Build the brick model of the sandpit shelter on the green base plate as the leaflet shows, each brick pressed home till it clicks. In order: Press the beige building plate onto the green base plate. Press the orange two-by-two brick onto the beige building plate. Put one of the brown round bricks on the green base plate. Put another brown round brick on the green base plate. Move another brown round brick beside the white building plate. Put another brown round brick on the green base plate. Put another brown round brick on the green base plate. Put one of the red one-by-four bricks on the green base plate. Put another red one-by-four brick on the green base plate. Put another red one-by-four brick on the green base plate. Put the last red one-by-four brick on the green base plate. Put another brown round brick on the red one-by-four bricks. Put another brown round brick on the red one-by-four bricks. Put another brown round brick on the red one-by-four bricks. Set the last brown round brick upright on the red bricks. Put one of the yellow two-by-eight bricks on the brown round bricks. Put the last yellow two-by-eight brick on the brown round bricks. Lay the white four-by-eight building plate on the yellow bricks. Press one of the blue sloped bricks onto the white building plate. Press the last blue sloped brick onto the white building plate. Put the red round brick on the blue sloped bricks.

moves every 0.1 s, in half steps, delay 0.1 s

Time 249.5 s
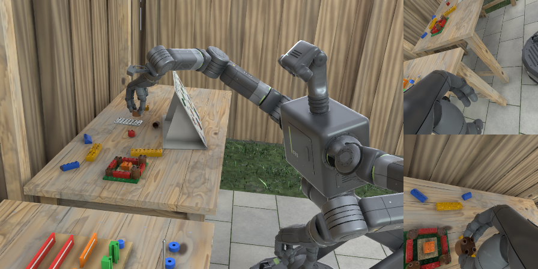C523 R451624579500600500428500570024t515525624i524565625m506565625r490543556l478542551e517587626 L565660430500600500553500415028t515475624i524432625m506432625r490460566l479461560e648607430

B501512500
hold
hold
Ri499492498
hold
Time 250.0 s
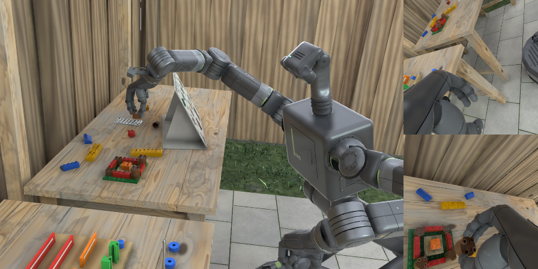C523 R452624575500600500428500570024t515525624i524565625m506565625r490543556l478542551e518587620 L566660426500600500553500415028t515475624i524432625m506432625r490460566l479461560e649607424

hold
hold
hold
hold
R489486502
R476480498
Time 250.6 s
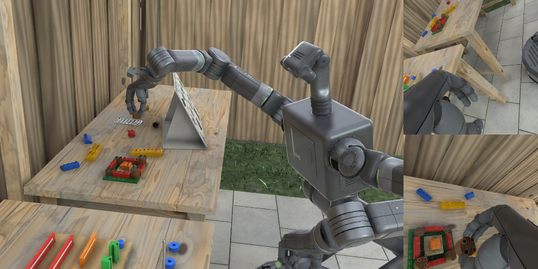C523 R452624575500600500428500570024t515525624i524565625m506565625r490543556l478542551e518587620 L566660426500600500553500415028t515475624i524432625m506432625r490460566l479461560e649607424

R451490492
R433516489
R427546490
R434570490500502500500t502518495i498491497m500492496
R448588494t502521494i498490497m500490496
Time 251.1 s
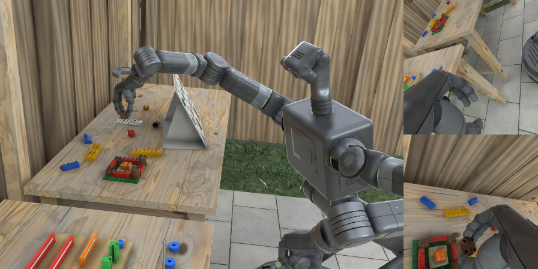C523 R440625572500600500428500570024t515525624i524565625m506565625r490543556l478542551e515591609 L566660426500600500553500415028t515475624i524432625m506432625r490460566l479461560e649607424

R459594494t502523493i498488496e480552470
R470598497e487546487
R477602497t501516496i499492498m499493498
R486604499
R490604499
